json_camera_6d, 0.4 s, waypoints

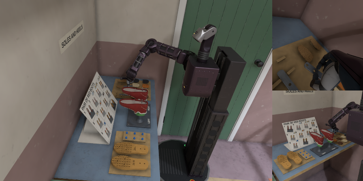R -66 -34 1557, -7 82 56, -10 -57 82, 5, tips 15 26 90, 15 50 92, 5 38 54, -8 35 48, -18 34 44. Base. Camera 1676, 6 -83 -56
{"arm": {"position": [-0.066, -0.034, 1.557], "rotation": [-0.992, -0.002, -0.125, -0.102, -0.566, 0.818], "gripper": 0.005, "thumb": [0.015, 0.026, 0.090], "index": [0.015, 0.050, 0.092], "middle": [0.005, 0.038, 0.054], "ring": [-0.008, 0.035, 0.048], "little": [-0.018, 0.034, 0.044]}, "base": [0.000, 0.000, 0.000]}

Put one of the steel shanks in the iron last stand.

{"arm": {"position": [-0.054, -0.055, 1.496], "rotation": [-0.848, 0.229, -0.478, -0.523, -0.502, 0.688], "gripper": 0.000, "thumb": [0.015, 0.031, 0.088], "index": [0.015, 0.047, 0.090], "middle": [0.005, 0.038, 0.054], "ring": [-0.008, 0.035, 0.049], "little": [-0.018, 0.034, 0.045]}, "base": [0.000, 0.000, 0.000]}
